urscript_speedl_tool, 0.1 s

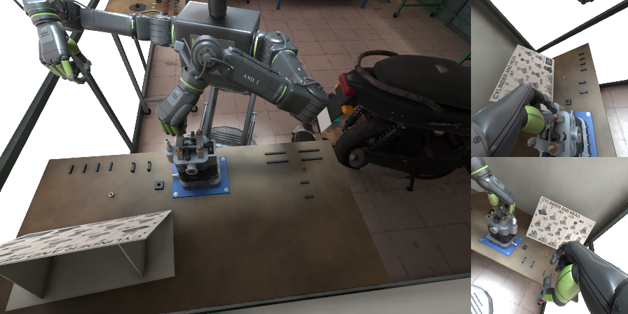R -401 403 527, 25 97 3, 12 0 -99, 15, tips 17 26 107, 17 68 108, 7 43 74, -10 40 66, -21 39 59. L -144 469 399, 1 100 0, 81 -1 59, 0, tips 6 -36 125, 24 -54 126, 7 -45 70, -10 -42 62, -22 -40 56. Base. Camera 1498, 3 83 55, 100 -3 0

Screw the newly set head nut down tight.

speedl(in_tool([-0.002, 0.004, 0.001, 0.00, 0.00, 0.00]), a=5) # right
rq_move(213) # right
set_thumb([0.000, 0.000, 0.000]) # right
set_index([0.000, 0.000, 0.000]) # right
set_middle([0.000, 0.000, 0.000]) # right
set_ring([0.000, 0.000, 0.000]) # right
set_little([0.000, 0.000, 0.000]) # right
speedl(in_tool([-0.002, -0.003, 0.002, 0.00, 0.00, 0.00]), a=5) # left
rq_move(252) # left
set_thumb([0.002, 0.016, 0.001]) # left
set_index([0.001, -0.013, 0.001]) # left
set_middle([0.000, 0.000, 0.000]) # left
set_ring([0.000, 0.000, 0.000]) # left
set_little([0.000, 0.000, 0.000]) # left
set_base([0.000, 0.000, 0.00])
